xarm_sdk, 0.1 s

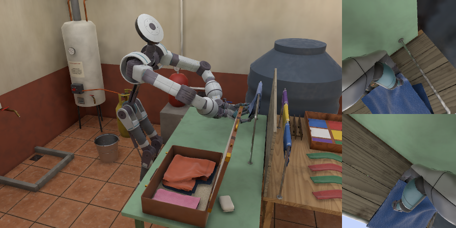R 903 -50 185, 79 6 61, 60 4 -80, 55, tips 21 20 153, 30 96 155, 6 96 155. L 887 136 151, 84 -6 55, -55 3 84, 0, tips 22 -47 154, 30 -64 155, 6 -63 154. Base. Camera 975 -2041 1114, -30 85 -44, 95 32 -2
right.set_servo_cartesian([903.3, -49.6, 184.7, -52.8, -0.4, -85.8])
right.set_gripper_position(396)
right.move_thumb(21.0, 20.3, 153.2)
right.move_index(30.1, 96.0, 154.7)
right.move_middle(5.8, 96.3, 154.8)
left.set_servo_cartesian([887.5, 136.3, 151.4, 56.9, -0.4, 86.0])
left.set_gripper_position(0)
left.move_thumb(21.9, -47.4, 153.8)
left.move_index(30.3, -64.1, 155.3)
left.move_middle(5.8, -63.0, 153.7)
base.move(0.0, 0.0, 0.0)

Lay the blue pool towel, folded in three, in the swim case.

right.set_servo_cartesian([903.3, -49.6, 183.6, -52.8, -0.4, -85.8])
right.set_gripper_position(375)
right.move_thumb(21.0, 22.3, 153.2)
right.move_index(30.1, 93.0, 154.7)
right.move_middle(5.8, 93.4, 154.8)
left.set_servo_cartesian([887.5, 136.4, 151.4, 56.9, -0.4, 86.0])
left.set_gripper_position(3)
left.move_thumb(24.9, -79.8, 140.0)
left.move_index(28.4, -41.6, 145.2)
left.move_middle(6.9, -55.1, 149.6)
base.move(0.1, -0.1, 0.0)
